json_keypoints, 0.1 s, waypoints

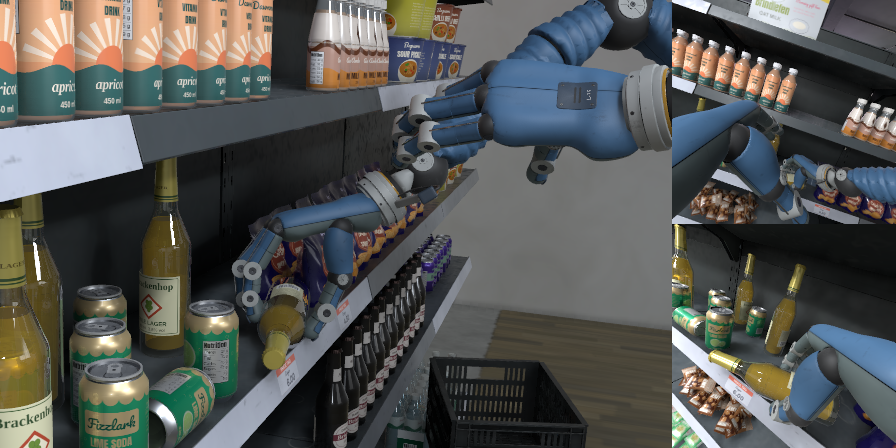R 884 147 39, 17 32 -93, 92 28 26, 62, tips 27 28 198, 37 116 200, 7 115 199, -22 113 194. L 609 232 318, 52 -66 -54, -85 -43 -29, 154, tips 26 17 196, 37 -167 199, 7 -168 200, -22 -169 194. Camera 492 1281 426, 26 -94 -20, -96 -28 5
{"right": {"points": [864.5, 108.9, 151.1, 846.6, 135.5, 28.4, 922.3, 158.4, 49.7], "thumb": [26.8, 28.0, 198.0], "index": [36.6, 116.4, 199.6], "middle": [7.1, 115.1, 199.1], "ring": [-21.8, 113.3, 193.8]}, "left": {"points": [546.6, 311.7, 383.0, 534.7, 194.8, 292.8, 683.0, 269.2, 343.9], "thumb": [26.4, 17.3, 196.4], "index": [37.1, -167.0, 198.5], "middle": [7.0, -167.6, 199.6], "ring": [-22.1, -168.6, 193.7]}}

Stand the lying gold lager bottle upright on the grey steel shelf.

{"right": {"points": [862.3, 101.7, 159.7, 855.2, 139.6, 41.1, 917.5, 156.5, 62.3], "thumb": [28.7, 57.0, 192.9], "index": [36.2, 100.2, 196.6], "middle": [6.8, 107.4, 197.3], "ring": [-21.3, 108.7, 192.8]}, "left": {"points": [546.8, 312.0, 382.9, 535.1, 195.2, 292.6, 683.3, 269.6, 343.9]}}
